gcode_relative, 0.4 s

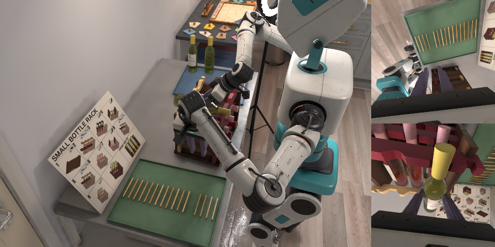R 459 87 256, 64 -2 -77, 3 100 0, 57. L 365 347 277, 0 -26 -97, 100 -3 0, 30. Base. Camera 132 1050 1060, 28 -69 -67, -93 -36 -1

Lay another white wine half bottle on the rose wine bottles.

T1 G91 G1 X0.0 Y0.0 Z0.0 A0.0 B0.0 C0.0 S72.0
